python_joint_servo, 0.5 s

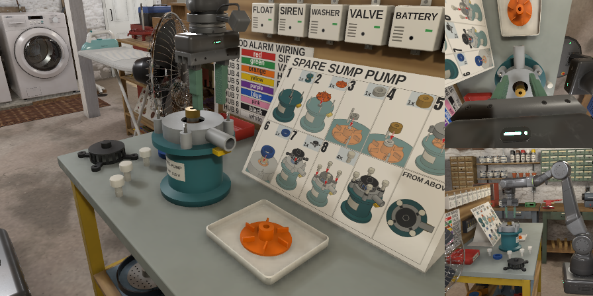R joints 14 25 68 0 86 73, 526 -186 215, 0 0 -100, -100 -5 0, 44. Torso joints 382. Base. Camera 156 -691 396, 57 72 -41, 78 -62 -1
arm.servo_j([0.249, 0.445, 1.190, 0.003, 1.504, 1.273])
arm.gripper.move(0.044)
torso.move(0.382)
base.move(0.000, 0.000, 0.000)

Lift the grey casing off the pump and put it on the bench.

arm.servo_j([0.278, 0.461, 1.202, 0.004, 1.479, 1.295])
